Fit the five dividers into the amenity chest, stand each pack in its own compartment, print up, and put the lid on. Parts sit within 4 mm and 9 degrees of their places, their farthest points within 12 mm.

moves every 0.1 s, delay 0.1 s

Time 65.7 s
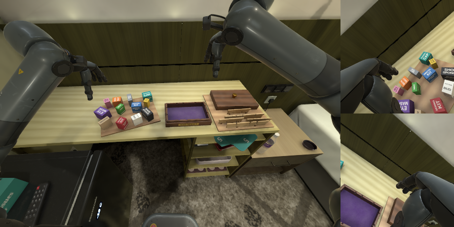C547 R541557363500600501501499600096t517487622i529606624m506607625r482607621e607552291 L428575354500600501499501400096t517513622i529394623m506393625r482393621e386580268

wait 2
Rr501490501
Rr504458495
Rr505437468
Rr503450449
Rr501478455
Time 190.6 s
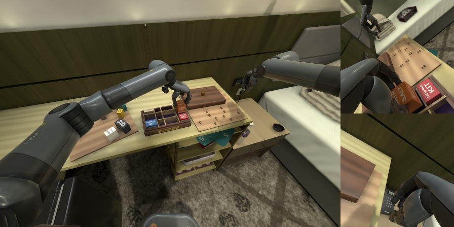C547 R609606398499600500501500600013t517532624i525562625m506562624r487540566e610539286 L516615375501600501404501473040t517484623i526427624m506427624r486457556e430573307

L500510500
L500511500
L500515499
L500516499
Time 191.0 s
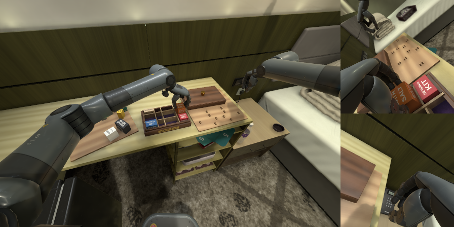C547 R609606398499600500501500600013t517532624i525562625m506562624r487540566e610539286 L516620375501600501404501473040t517484623i526427624m506427624r486457556e430574307

L500514499
L500510500
L500505500
hold
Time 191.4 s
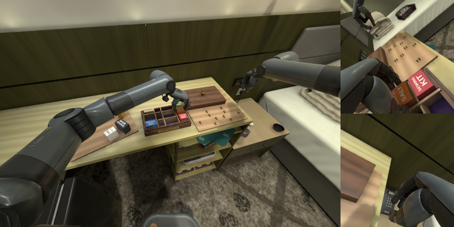C547 R609606398499600500501500600013t517532624i525562625m506562624r487540566e611539286 L516625375501600501404501473040t517484623i526427624m506427624r486457556e431577306

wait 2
L499499500t501496500i500502500m500502500
Lt500499500i500501500m500501500
L500499500t500501500i500499500m500499500
Lt500501500i500498500m500498500
Lt500502500i500497500m500497500
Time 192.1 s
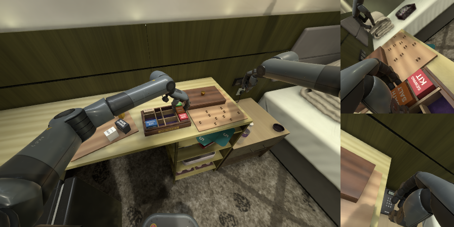C547 R609606398499600500501500600013t517532624i525562625m506562624r487540566e611539286 L516625375501600501404501473043t517485624i526426625m506426625r486457556e431576306

L500497500t500503500i500497500m500497500
L499486500t500508500i501491500m500491500r500501504
L496474500t500512500i501486500m500486500r500502506
L481470502500498500500t500515500i502483500m500483500r500502507
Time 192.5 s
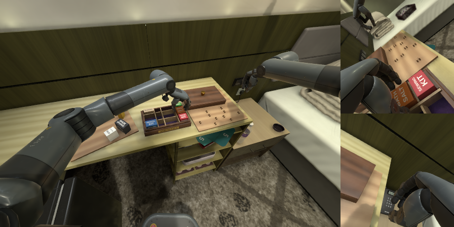C547 R609606398499600500501500600013t517532624i525562625m506562624r487540566e610539286 L516619375501600501404501473060t517493624i527416625m506416625r487459560e429574306

L465475505499497500500t500516499i501485500m500482499r500501505
L453485506499496500500i501488500r500500504e470493491
R498499501 L448494506500495500500t500505500m500494500e467494488
L447499507500494500500
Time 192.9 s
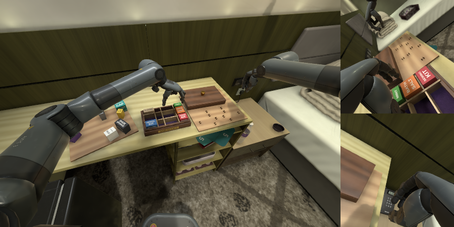C547 R609606398499600500501500600013t517532624i525562625m506562624r487540566e610539286 L500612377501600501405501468093t516508623i529399625m506399624r487460565e417571303

L448500507499495500500r500500501
R502500499 L449500507499495500500
L449500508500495500500
L448500507500495500500
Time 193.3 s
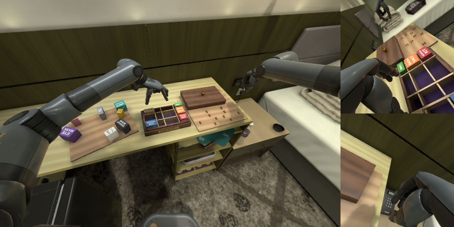C547 R609606398499600500501500600013t517532624i525562625m506562624r487540566e610539286 L478612380501600500408501460093t516508623i529398625m506399625r487460567e406571297

L448500507500495501500
L448500507500495501500e483493488
L448500507499494500500e485493489
L448500507499494500500e488494491
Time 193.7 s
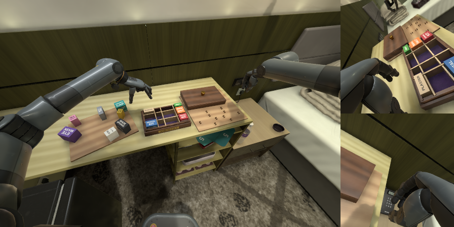C547 R609606398499600500501500600013t517532624i525562625m506562624r487540566e611539286 L453612384501600500412501452093t516508623i529398625m506399625r487460567e399568291

L449501506500495500500
L450505506500496500500
L454511506500496501500
L469517504
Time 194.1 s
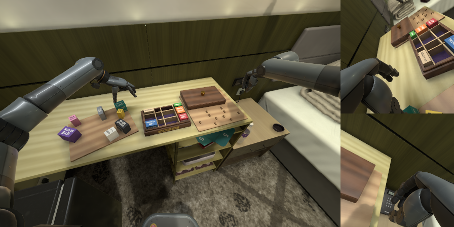C547 R609606398499600500501500600013t517532624i525562625m506562624r487540566e611539286 L431614386501600500415501447093t516508623i529398625m506399625r487460567e396568288

R500500500 L484520502
L495514501
hold
hold
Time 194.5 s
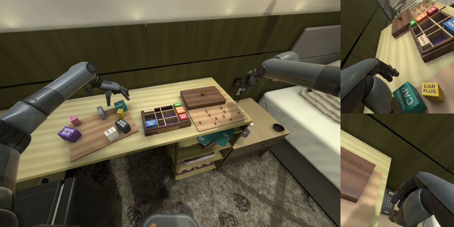C547 R609606398499600500501500600013t517532624i525562625m506562624r487540566e611539286 L427620387501600500416501446093t516508623i529398625m506399625r487460567e396570288

hold
hold
L500504499500499500500t500496501i500502500m500502500
L501507499t500491501i499507500m500508500
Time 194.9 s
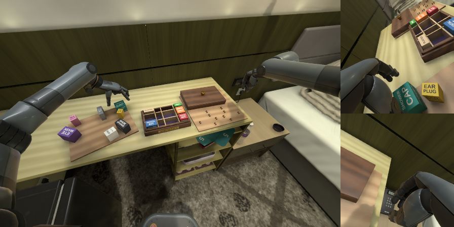C547 R609606398499600500501500600013t517532624i525562625m506562624r487540566e611539286 L427620387500600501416500446093t516508623i529398625m506399625r487460567e396570288

L501509499t500488500i499510500m500511500
L500510499t500490499i499510499m500511499
L500509499t500492499i499510499m500512499
L500507500t500490500i499510500m500512500
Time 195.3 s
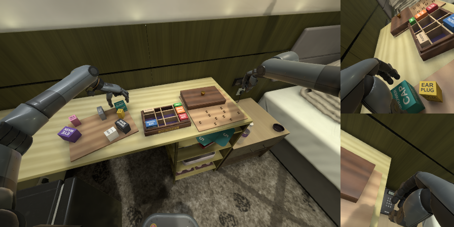C547 R609606398499600500501500600013t517532624i525562625m506562624r487540566e611539286 L427625387500600500416500445065t517494623i527413625m506413624r487460567e396572288

L500504500t500493500m500507500
Lt500495500i500502500m500501500r500500499
Lt501492500i500502500m500501500r500500497
hold
